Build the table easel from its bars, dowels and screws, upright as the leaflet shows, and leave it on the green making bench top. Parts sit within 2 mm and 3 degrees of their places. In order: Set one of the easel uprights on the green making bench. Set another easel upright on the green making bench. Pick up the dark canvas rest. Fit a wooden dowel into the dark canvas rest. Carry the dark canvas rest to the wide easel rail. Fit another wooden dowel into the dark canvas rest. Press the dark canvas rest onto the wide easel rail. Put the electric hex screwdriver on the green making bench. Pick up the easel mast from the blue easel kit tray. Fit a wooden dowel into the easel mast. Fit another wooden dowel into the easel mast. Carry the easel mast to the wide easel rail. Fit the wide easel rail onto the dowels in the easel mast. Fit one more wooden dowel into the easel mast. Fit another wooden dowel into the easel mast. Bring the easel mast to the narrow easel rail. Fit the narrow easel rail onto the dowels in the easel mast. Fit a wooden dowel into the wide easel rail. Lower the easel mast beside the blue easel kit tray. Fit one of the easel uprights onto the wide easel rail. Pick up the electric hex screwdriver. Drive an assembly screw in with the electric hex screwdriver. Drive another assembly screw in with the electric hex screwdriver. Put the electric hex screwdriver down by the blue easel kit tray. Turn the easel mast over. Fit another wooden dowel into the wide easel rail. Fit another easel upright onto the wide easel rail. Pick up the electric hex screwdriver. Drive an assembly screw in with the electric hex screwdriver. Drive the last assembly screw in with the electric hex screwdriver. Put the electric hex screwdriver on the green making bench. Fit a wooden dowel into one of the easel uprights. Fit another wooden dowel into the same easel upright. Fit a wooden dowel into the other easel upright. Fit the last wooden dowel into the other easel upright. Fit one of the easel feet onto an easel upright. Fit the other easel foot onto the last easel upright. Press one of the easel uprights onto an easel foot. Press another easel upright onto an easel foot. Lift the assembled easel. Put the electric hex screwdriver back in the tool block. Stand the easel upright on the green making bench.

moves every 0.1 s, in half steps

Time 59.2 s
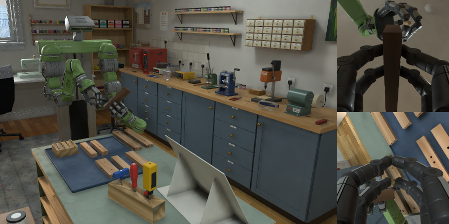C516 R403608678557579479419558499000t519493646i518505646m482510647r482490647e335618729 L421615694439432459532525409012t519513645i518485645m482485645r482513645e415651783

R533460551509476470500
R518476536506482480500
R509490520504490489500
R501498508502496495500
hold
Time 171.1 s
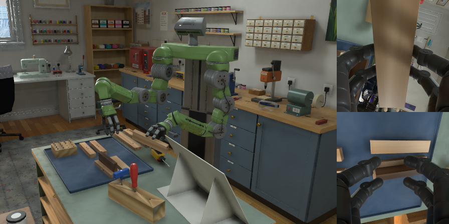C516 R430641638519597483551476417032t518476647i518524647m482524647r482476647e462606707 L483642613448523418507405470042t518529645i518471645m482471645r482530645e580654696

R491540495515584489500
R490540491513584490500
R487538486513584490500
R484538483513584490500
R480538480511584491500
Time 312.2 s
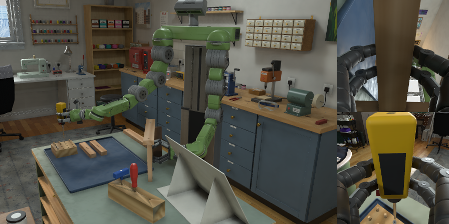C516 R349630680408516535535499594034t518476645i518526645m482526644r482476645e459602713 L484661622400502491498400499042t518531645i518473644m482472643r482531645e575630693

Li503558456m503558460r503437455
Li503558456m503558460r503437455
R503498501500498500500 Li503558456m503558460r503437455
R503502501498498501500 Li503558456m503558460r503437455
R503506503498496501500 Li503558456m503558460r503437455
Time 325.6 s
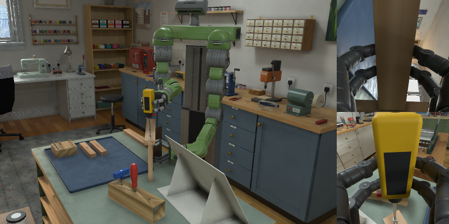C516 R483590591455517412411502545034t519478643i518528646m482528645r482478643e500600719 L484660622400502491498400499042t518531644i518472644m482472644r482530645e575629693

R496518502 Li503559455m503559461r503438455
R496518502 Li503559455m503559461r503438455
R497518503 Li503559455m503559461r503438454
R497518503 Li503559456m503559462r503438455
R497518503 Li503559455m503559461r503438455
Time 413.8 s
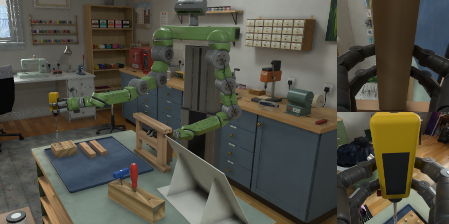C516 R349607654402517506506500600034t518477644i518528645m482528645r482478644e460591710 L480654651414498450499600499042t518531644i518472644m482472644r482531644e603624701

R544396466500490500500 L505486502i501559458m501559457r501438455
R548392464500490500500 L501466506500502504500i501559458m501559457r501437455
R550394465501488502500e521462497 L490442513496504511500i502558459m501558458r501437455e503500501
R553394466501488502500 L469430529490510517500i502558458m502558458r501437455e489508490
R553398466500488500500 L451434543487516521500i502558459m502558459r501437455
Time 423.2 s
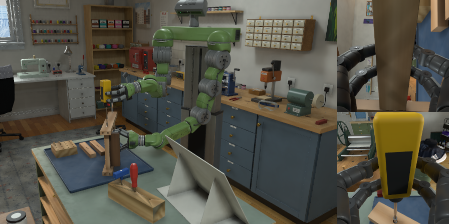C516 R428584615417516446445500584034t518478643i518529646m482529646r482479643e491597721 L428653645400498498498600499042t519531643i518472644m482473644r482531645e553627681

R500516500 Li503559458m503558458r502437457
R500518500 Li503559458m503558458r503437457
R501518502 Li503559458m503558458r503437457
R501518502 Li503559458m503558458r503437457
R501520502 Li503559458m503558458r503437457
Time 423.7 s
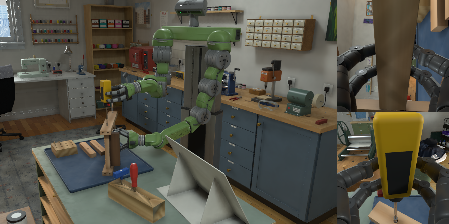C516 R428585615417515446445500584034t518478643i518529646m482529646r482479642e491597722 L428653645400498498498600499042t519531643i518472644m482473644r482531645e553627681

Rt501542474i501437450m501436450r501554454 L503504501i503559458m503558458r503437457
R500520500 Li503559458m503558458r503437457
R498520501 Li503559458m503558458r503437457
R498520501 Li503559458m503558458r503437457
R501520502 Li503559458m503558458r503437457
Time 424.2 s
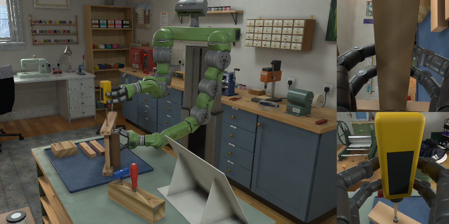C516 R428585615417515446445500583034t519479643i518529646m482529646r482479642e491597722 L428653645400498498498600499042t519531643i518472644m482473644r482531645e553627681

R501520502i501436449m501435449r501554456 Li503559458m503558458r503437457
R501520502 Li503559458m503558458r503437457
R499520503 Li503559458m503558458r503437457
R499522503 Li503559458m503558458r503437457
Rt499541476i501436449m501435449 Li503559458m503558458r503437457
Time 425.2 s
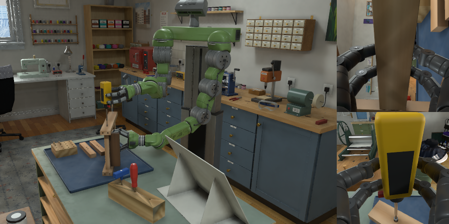C516 R429586615418515445445500583034t518479643i518529646m482530646r482480642e491598722 L428653645400498498498600499042t519531643i518472644m482473644r482531645e553626681

R498526501t501541476i501436448m501435448r501553457 Li503559458m503558458r503437457
Li503559458m503558458r503437457
R499526503 Li503559458m503558458r503437457
Li503559458m503558458r503437457
Li503559458m503558458r503437457
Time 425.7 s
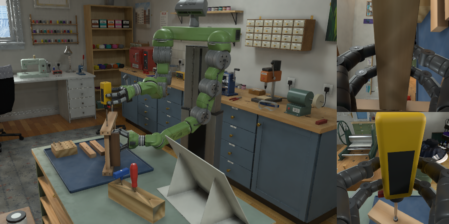C516 R429587615418515445444500583034t519479643i518529646m482530646r482480642e491598722 L428653645400498498498600499042t519531643i518472644m482473644r482531645e553627681

Li503559458m503558458r503437457
Li503559458m503558458r503437457
Ri501436448m501435448r501553458 Li503559458m503558458r503437457
Li503559458m503558458r503437457
Li503559458m503558458r503437457
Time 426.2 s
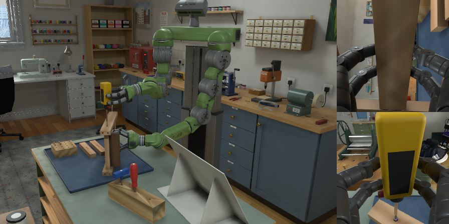C516 R429587615418515445444500583034t519479643i518529646m482530646r482480642e491598722 L428653645400498498498600499042t519531643i518472644m482473644r482531645e553627681

Li503559458m503558458r503437457
Li503559458m503558457r503437457
Li503559458m503559457r503437457
Rt499540477i501436447m501435447r501553459 Li503559458m503558458r503437457
Li503559458m503559457r503437457
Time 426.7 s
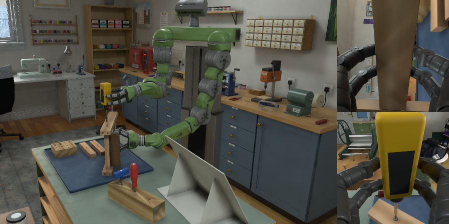C516 R428588615418515445444500583034t518479643i518529646m482530646r482480642e491598723 L428653645400498499498600499042t519531643i518472644m482473644r482531645e553627681

Li503559458m503559457r503437457
Li503559458m503559457r503437457
Li503559458m503559457r503437457
R499514503 Li503559458m503559457r503437457
R499516503 Li503559458m503559457r503437457
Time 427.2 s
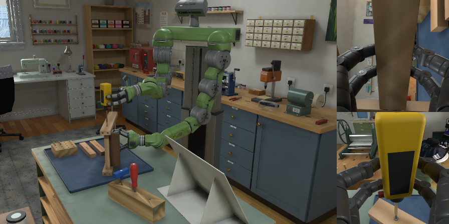C516 R428588614418515445444500583034t517479643i518529646m482530646r482480642e491598723 L428653645400498499498600499042t519531643i518472644m482473644r482531645e553627681

R499516503 Li503559458m503559457r503437457
R499518503i501437447m501435447r501553460 Li503559458m503559457r503437457
R499518503 Li503559458m503559457r503437457
Ri501436446m501435446r501553461 Li503559458m503559457r503437457
Rt501539478i501436445m501434444r501552461 Li503559458m503559457r503437457
Li503559457m503559456r503437456
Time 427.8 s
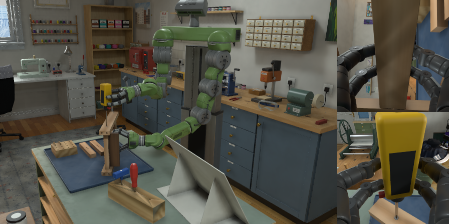C516 R429589614419515444443499582034t518480642i518530647m482531647r482480642e491599723 L428653645400498499498600499042t519530643i518472644m482472644r482531645e553627681

Li503559457m503559456r503437456
R499514503 Li503559458m503559457r503437457
R499508503 Li503559458m503559456r503437457
R499498503 Li503559458m503559456r503437457
R499482503 Li503559458m503559456r503437457
R500462504t500539479i501436445m501435444r501552462 Li503559458m503559456r503437457
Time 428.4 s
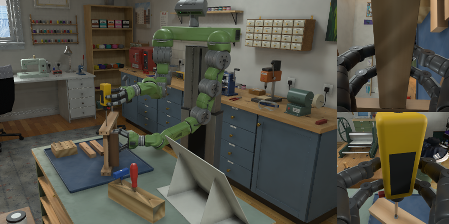C516 R428588614419517444443499582034t518480642i518530646m482531647r482480642e491598723 L428653645400497499497600499042t519530643i518472644m482472644r482531645e553627681

R502438504 Li503559458m503559456r503437457
R505416507496508500500t501541474i500436449m500435447r500553459 Li503559458m503559456r503438457
R510404513492508497500 Li503560458m503561455r503439458
R517436530489510485500t500543472i500438452m500437451r500555456 Li503560456m503560455r503438457
R521456554478514475500e506500508 Li503560456m503560455r503438457e498498501
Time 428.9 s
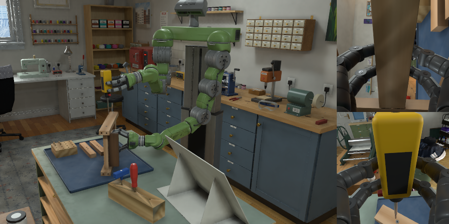C516 R430571618417519448449508585034t518479643i518529646m482529646r482479643e491592720 L428653644400498499498600500042t519530643i518472644m482472645r482530645e553627681

R526480580467518464500e511516530 Li503560456m503560455r503438457
R533496599457522456500e512526543 Li503560456m503560455r503438457e497494499
R537506608452526449500e512528547 Li503560456m503560455r503438457
R539510609449530448500e511522550 Li503560456m503560455r503438457
R541516609451534447500e509518551 Li503560456m503560455r503438457e498498501
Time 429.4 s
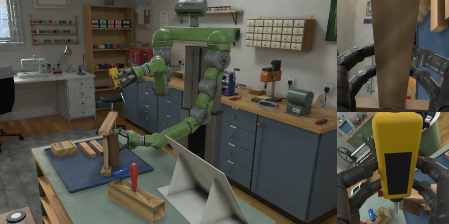C516 R439573645418535454481559578034t518479643i518529646m482529646r482479643e494599732 L427653644400498498498600499042t519530643i518471644m482472645r482530645e553627681

R540518607449538448500 Li503560456m503560455r503438457
R538524606449542448500 Li503560456m503560455r503438457
R537530604449546448500 Li503560456m503560455r503438457
R535534600449548448500 Li503560456m503560455r503438457
R533540595449552448500 Li503560456m503560454r503438457
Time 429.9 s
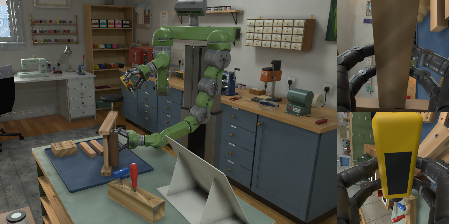C516 R449581672424553463540584537034t518479643i518529646m482529646r482479643e495602747 L427653644400498498498600500042t519530643i518471644m482472645r482530645e552626681

R530546587450556450500 Li503560456m503560454r503438457
R528554579451558454500 Li503560456m503560454r503438457
R523560573454560455500 Li503560456m503560454r503438457
R520566565454564455500 Li503560456m503560454r503438457
R517574558457566456500e502514549 Lt499453474i503560456m503560454r503438457
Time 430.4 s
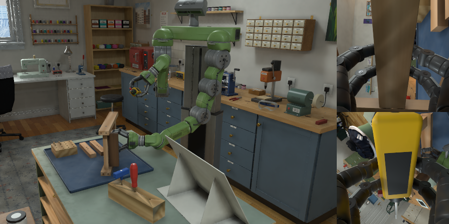C516 R455597692433570474574559469034t518479643i518529646m482529646r482479643e495607761 L427653644400498498498600500042t518530643i518471644m482472645r482530645e552626681

R514582551458566459500e505522546 Li503560456m503560454r503438457e503502501
R509588546461568460500e510532537 Li503560456m503560454r503438457e500500500
R506592539462570462500e514532533 Li503560456m503560454r503438457e500498500
R505598531464572463500e519526533 Lt502453475i503560456m503560454r503438457
R502602523467574464500e523522532 Li503560456m503560454r503438457e501500502
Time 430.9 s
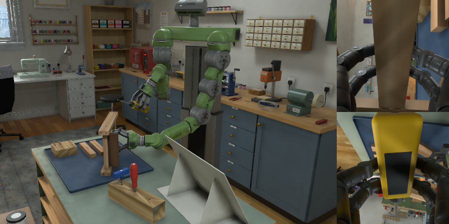C516 R457622702447583484548514414034t518479643i518529646m482529646r482479643e497615772 L427653644400498498498600500042t518530643i518471644m482471645r482530645e553626681

R500606520468576466500e526524524 Li503560456m503560454r503438457e498496501
R499608513469576470500e527522517 Lt500453474i503560456m503560454r503438457
R497612508472574471500e526526508 Li503560456m503560454r503438457e503506503
R495612504475574472500i500438453m500436452r500555455e523526498 Li503560456m503560454r503438457e503500501
R496606502478574475500 Li503560456m503560454r503438457
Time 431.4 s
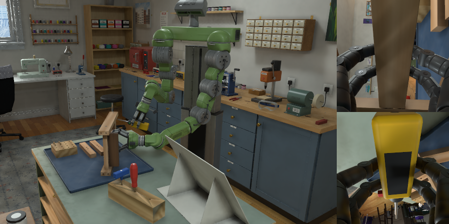C516 R456653704464593493480485403034t518478643i518529646m482529646r482479643e504622776 L427653644400498498498600500042t518530643i518471644m482472645r482530645e553626681

R496602500481570476500 Li503560456m503560454r503438457
R497586499483558481500 Li503560456m503560454r503438457
R499560498488540488500 Li503560456m503560454r503438457
R499532498493522494500 Li503560456m503560454r503438457
R500510500497510497500 Li503560456m503560454r503438457
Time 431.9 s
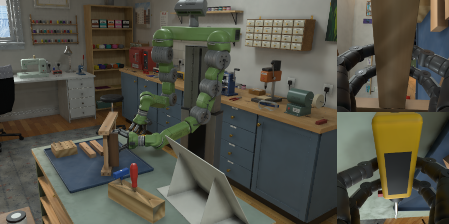C516 R455671704474596496442481421034t518478643i518529646m482529646r482479643e507625773 L427653644400498498498600500042t518530643i518471644m482472645r482530645e553626681

Lt500453475i503560456m503560454r503438457
Li503560456m503560454r503438457
Li503560456m503560454r503438457
R503498501 Li503560456m503560454r503438457
R503504501503498497500 Li503560456m503560454r503438457
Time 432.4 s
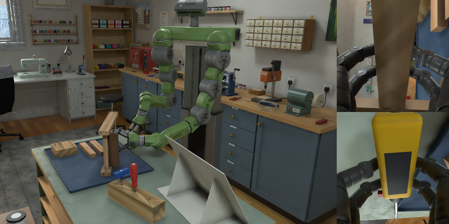C516 R455671704475597496442481421034t518478643i518529646m482529646r482479643e507625773 L427653644400498498498600500042t518530643i518472644m482472645r482530645e553626681

R502510499507500495500 Li503560456m503560454r503438457
R501518497511500491500 Li503560456m503560454r503438457
R501524497514500487500t501543471m500436453r500555454 Li503560456m503560454r503438457
R502526499512500488500 Li503560456m503560454r503438457
R501522502508500494500 Li503560456m503560454r503438457
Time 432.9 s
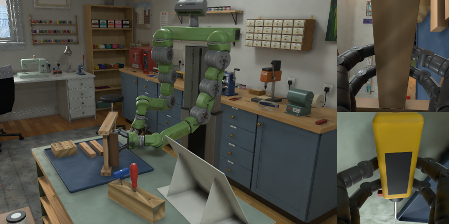C516 R455677703483598506441495419034t519479643i518529646m482529646r482479643e504627767 L427653644400498498498600500042t518530643i518471644m482472645r482530645e553626681

R503518501505500496500 Li503560456m503560454r503438458
R503512501 Li503560456m503560454r503438458
R503506501500500500500 Li503560456m503560454r503438457
R501502502 Li503560456m503560454r503438457
Li503560456m503560454r503438458
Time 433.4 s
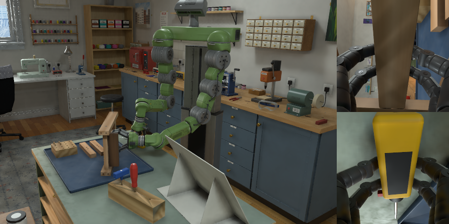C516 R455680704484598507441497419034t519479643i518529646m482529646r482479643e503627766 L427653644400498498498600500042t518530643i518472644m482472645r482530645e553626681

Li503560456m503560454r503438458
Li503560456m503560454r503438458
Li503560456m503560453r503438457
R501500502t499531484i501452476m501451476r501542474 Li503560456m503560453r503438457
Rt500508498i500487498m500487498r500512497 Li503560456m503560453r503438457
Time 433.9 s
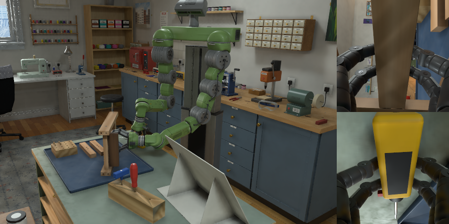C516 R455680704484598507441496419035t518479643i518529646m482530646r482479643e503627766 L427653644400498498498600500042t518530643i518472644m482472645r482530645e553626681

Rt500499500i500500501m500500501r500500501 Li503560456m503560453r503438457
Rt501499500i500501500m500501500r500499500 Li503560456m503560453r503438457
Rt500499499i500501499m500501499 Li503560456m503560453r503438457
Rt500499499i500501499m500502499r500500499 Li503560456m503560453r503438457
Rt500492501i500506500m500506500r500491501 Li503560456m503560453r503438457
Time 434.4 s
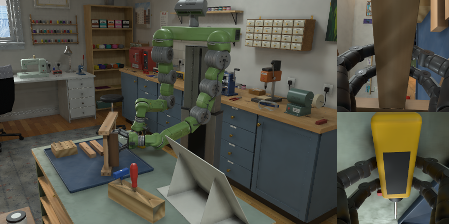C516 R455680704484598507441496419042t519475643i518532646m482533646r482475644e503627766 L427653644400498498498600500042t518530643i518472644m482472645r482530645e552626681

R502500499t500483502i500513500m500512500r500481502 Li503560456m503560453r503438457
Rt500485502i500511500m500509500r500482502 Li503560456m503560453r503438457
Rt500491502i500505500m500505500r500490501 Li503560456m503560453r503438457
Li503560456m503560453r503438457
Li503560456m503560454r503438458
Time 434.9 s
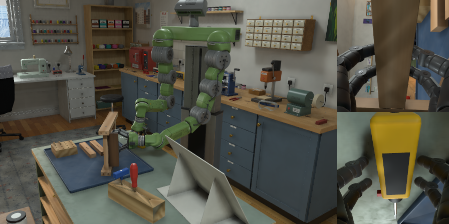C516 R455680703484598507441497419068t519459646i518542646m482542646r482458646e503627765 L427653644400498498498600500042t518530643i518472644m482472645r482530645e553626681

Rt499499500 Li503560456m503560454r503438458
Li503560456m503560454r503438458
Li503560456m503560453r503438457
Li503560456m503560453r503438457
Li503560456m503560454r503438458
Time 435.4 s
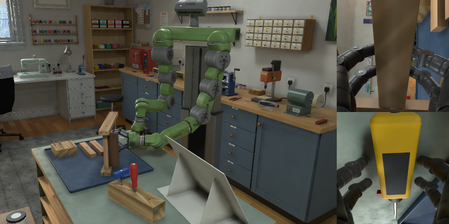C516 R455680703484599507441497419069t518458646i518542646m482542646r482458646e503627765 L427653644400498498498600500042t518530643i518472644m482472645r482530645e553626681

R501496502 L505500502i503560456m503560454r503438458
R501490502 L505492502i503560455m502560453r503438457
R503478501 L503480503i503560456m502560453r503438457
R503460501 L502456499494498501500i503560456m502559453r503438457
R501446502500498500500t500504500i500496500m500497500r500504500 L498426490483498501500i503559457m502559454r503438457
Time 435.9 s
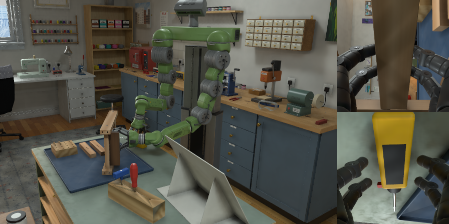C516 R455674703484599507441496419069t518458646i518542646m482542646r482458646e503627765 L428649644400499498499600498042t518531644i518473644m482473644r482532645e555627682

R493440499503490501500t500509500i500491500m500491500r500509500 L495400478465500500500i503559457m503558456r503436456
R481442495504476500500t500512500i500488500m500488500r500512500 L493390468451500498500i503558458m503557457r503436456
R459450487507454501500t500512500i500488500m500488500r500512500 L489386459439500496500i503558458m503557457r503436456
R439458481510436502500t500512500i500488500m500488500r500512500 L486388454430502496500i503558458m502557457r503436456
R427464477512424503500t500512500i500489500m500488500r500511500 L486394447423502494500i503558458m502557457r503436456
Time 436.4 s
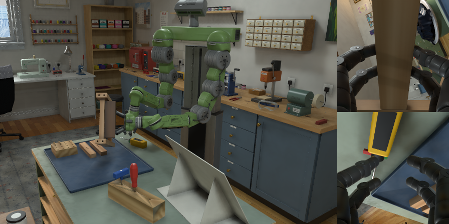C516 R444661700481598506476501403035t518475647i518526646m482526647r482474646e499625757 L425622634400502499503586450042t518531644i518473644m482473644r482532645e553624679

R422466477515418504500t500511500i500489500m500488500r500511500 L484402444418502492500i503558458m502557457r503436456
R420466476516414506500t500507498i500490498m500490497r500509498 L486418443414502492500i503558458m502557457r503436456
R422468475516414506500t500523490i500468485m500468485r500532485 L486438443412504493500i503558458m502557457r503436456
R422470477518414505500t500501501i500498501m500498501r500502501 L486466443412506493500i503558458m502558457r503436456
R422472477518416507500t500511496i500485494m500485494r500515494 L485490441412508493500i502558458m502558457r503436456
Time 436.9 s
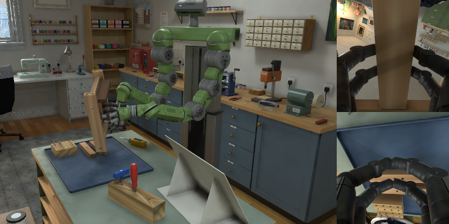C516 R422653693474597503551516415001t518490644i518507643m482508643r482492643e489622745 L420608618400509498504524403042t518531644i518473644m482473644r482531645e543617668

R422476475520416506500t500492504i500511505m500510505r500490505 L487518440412508493500i502558457m502558456r502436456
R422480475521416508500 L487538440414508492500i502558457m502558456r502437456
R422484475522416510500i500510504r500491504 L487554445418510492500i502558457m502558456r502437456
R422486475522416510500 L490554452425510494500i502558457m502558456r502437456
R422490477524416509500 L496542465446506495500i502558457m502558456r502437456
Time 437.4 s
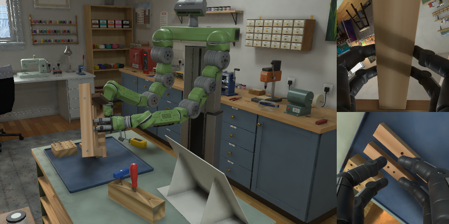C516 R399649686467595500592532479015t518485647i518515646m482516647r482484647e476617735 L415621603401515499494453412042t518531644i518473644m482473644r482531645e535610657

R422494477525418511500 L498524481466504497500i502558457m502558456r502437456
R422498477526418510500 L502508495484502498500i502558458m502559456r502437457
R422502477527418512500 Li502558458m502558456r502437457
R422504475528418514500 L505494502i502558458m502559456r502437457
R423508475530418513500 Li502559457m502559456r502437456
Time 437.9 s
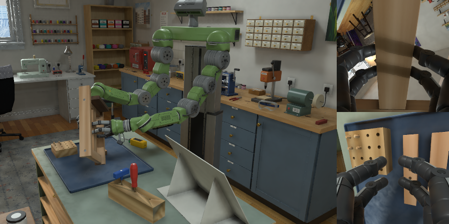C516 R377650679460592497576535555015t518484647i518516646m482516647r482484647e464611727 L415624601401516498492443418042t518531644i518473644m482472644r482531645e534608655

R423512475530420513500 Li502559457m502558456r502437456
R422514475532420514500 L505492502503500501500i502559457m502559456r502437456
R422516475532420514500 Li502559457m502559456r502437456
R425518474532422514500 L505492502503500501500i502559457m502559456r502437456
R429518477532426514500 Li502559457m502559456r502437456
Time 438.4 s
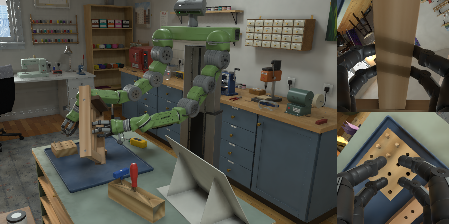C516 R355655672454589494515514598015t518484647i518516646m482516647r482484647e450603721 L415625601401516498492444417042t518531644i518472644m482472644r482531645e534608655

R437516480529434516500 Li502559457m502559456r502437456
R456510484521452513500 Li502559457m502559456r502437456
R476506491512470508500 Li502559457m502559456r502437456
R494500496506486504500 Li502559457m502559456r502437456
Li502559457m502559456r502437456
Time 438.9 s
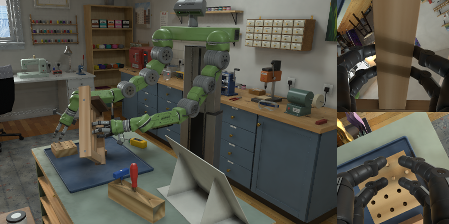C516 R345657669451587492483499599015t518484647i518516646m482516647r482484647e441596717 L415625601401516498492444417042t518531644i518472644m482472644r482531645e534608655

Li502559457m502559456r502437456
R505496502498500501500 Li502559457m502559456r502437456
Li502559457m502559456r502437456
Li502559457m502559456r502437456
Li502559457m502559456r502437456
R505496502 Li502559457m502559456r502437456
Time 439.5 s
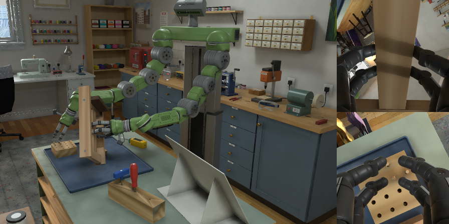C516 R345658669451587491483500599015t518484647i518516646m482516647r482484647e442597717 L414625601401516498492444417042t518531644i518472644m482472644r482531645e534608655

R508494503 L506490504i502559457m502559456r502437456
L506488504i502559457m502559456r502437456
Li502559457m502559456r502437456
Li502559457m502559456r502437456
Li502559457m502559456r502437456
Li502559457m502559456r502437456
R503498503 Li502559458m502559457r502437457
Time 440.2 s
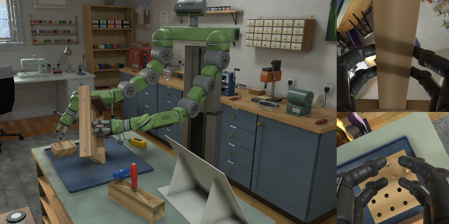C516 R346657669451587491483500599015t518484647i518516646m482516647r482484647e442597717 L415624601401516498492444417042t518531644i518472644m482472644r482531645e534608655

R503504501 Li502559458m502559457r502437457
R501514502 Li502559457m502559456r502437456
R498522501500498500500 Li502559457m502559456r502437456
R499526503 Li502559457m502559456r502437456
R501524502 Li502559457m502559456r502437456
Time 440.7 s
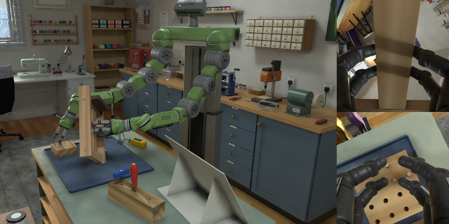C516 R344663669451587491482500598015t518484647i518516646m482516647r482484647e440596716 L415624601401516498492444417042t518531644i518472644m482472644r482531645e534608655

R503518503 Li502559457m502559456r502437456
R506510504 Lt501452474i502559457m502559456r502437456
R505502502 Li502559457m502559456r502437456
Li502559457m502559456r502437456
Li502559457m502559456r502437456
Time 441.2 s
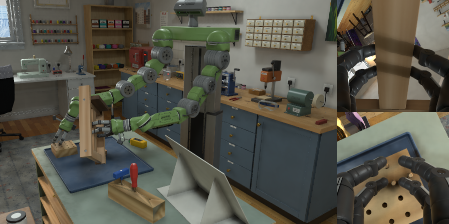C516 R344666669451587491482500598015t518484647i518516646m482516647r482485647e439595716 L415624601401516498492444417042t519531644i518472644m482472644r482531645e534608655

Rr500499500 Lt499452474i502559457m502559456r502437456
Rt500504500i500497500m500497500r500503500 Li502559457m502559456r502437456
Rt500505500i500496500m500495500r500505500 Li502559457m502559456r502437456
R506498504t500505500i500495500 Lt501452474i502559458m502559456r502438457
Rt500505500i500495500m500495500r500505500 Li502559458m502559456r502438457
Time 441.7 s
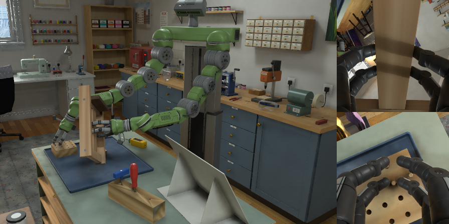C516 R344666669451587491482500598007t518489647i518512646m482513647r482488647e439595716 L415624601401516498492444417042t517531644i518472644m482472644r482531645e534608655

Rt501505500i500495500m500495500r500505500 Li502559457m502559456r502438456
Rt501505500i500495500m500495500r500505500 Li502559457m502559456r502437456
Rt500504500i500495500m500499500r500501500 Li502559457m502559456r502437456
Rt500502499i500498499m500495498r500504498 Li502559457m502559456r502437456
Rt500505497i500493496m500490496r500510496 Li502559457m502559456r502437456
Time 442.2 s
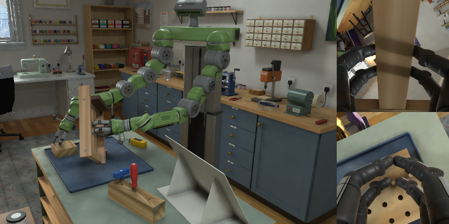C516 R344666669451587491482500598000t518494647i518508647m482511647r482490647e439595716 L415624601401516498492444417042t518531644i518472644m482472644r482531645e534608655

Rt500503498i500496497m500493497r500507497 Li502559457m502559456r502437456
Li502559457m502559456r502437456
Li502559457m502559456r502437456
R506494504 Li502559457m502559456r502437456
R506488504 Li502559457m502559456r502437456
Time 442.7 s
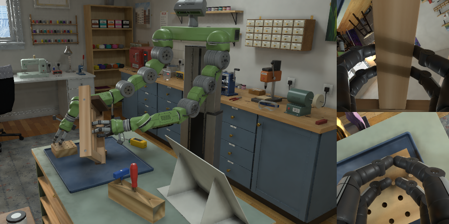C516 R344666669451587491482500598000t519495646i518507646m482510647r482491647e439595716 L415624601401516498492444417042t518531644i518472644m482472644r482531645e534608655

R505472502 Li502559457m502559456r502437456
R505454502 Li502559457m502559456r502437456
R510440502 Li502559457m502559456r502437456
R513428501497502499500 Li502559457m502559456r502437456
R527416497493502499500 Li502559457m502559456r502437456
